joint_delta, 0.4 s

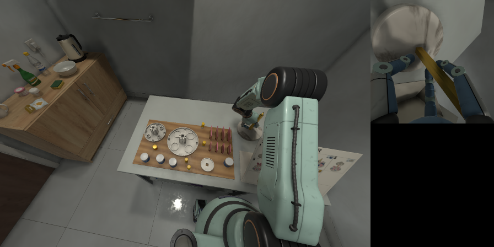R joints 1 52 94 -67 44 136, 553 -176 871, 10 -64 -76, 11 -75 65, 32, tips 0 -48 147, 14 7 150, -8 -4 145. Torso joints 319. Base. Camera 39 219 1559, 55 8 -83, 14 -99 0

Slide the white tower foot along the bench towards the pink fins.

R497499502501499501505t500496500i503501500m497502500 B500500500
